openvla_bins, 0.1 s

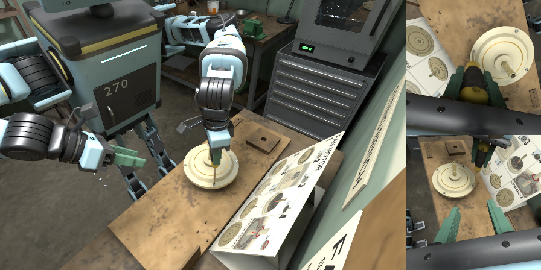R -162 56 532, 74 25 62, 57 27 -78, 46. L 34 59 628, 2 72 69, -19 -68 71, 31. Base. Camera 694, -2 -72 -69

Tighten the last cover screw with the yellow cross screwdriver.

128 128 128 128 128 128 108 128 128 128 128 101 101 1 128 128 128
